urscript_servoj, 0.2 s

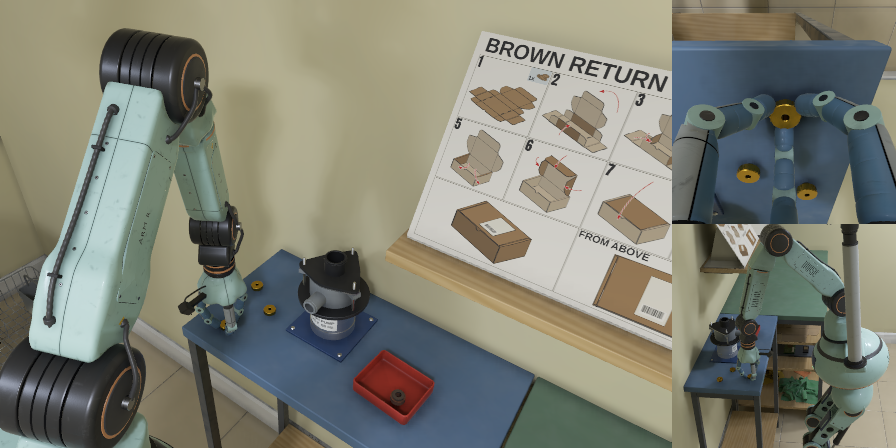R joints -24 32 126 -10 17 -28, 338 159 16, 0 0 -100, 49 87 -1, 21, tips 0 -17 147, 16 10 146, -16 10 147. Torso joints 291. Base. Camera -158 -442 834, 66 46 -59, 59 -81 4
servoj([-0.4165, 0.5580, 2.1955, -0.1753, 0.2889, -0.4818])
rq_move(218)
set_thumb([0.000, -0.017, 0.147])
set_index([0.016, 0.010, 0.146])
set_middle([-0.016, 0.010, 0.147])
set_torso([0.291])
set_base([0.000, 0.000, 0.0000])

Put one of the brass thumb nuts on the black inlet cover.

servoj([-0.4169, 0.5484, 2.1974, -0.1713, 0.2962, -0.4855])
rq_move(245)
set_thumb([0.000, -0.010, 0.143])
set_index([0.009, 0.005, 0.142])
set_middle([-0.007, 0.004, 0.142])
set_base([0.000, 0.000, 0.0001])
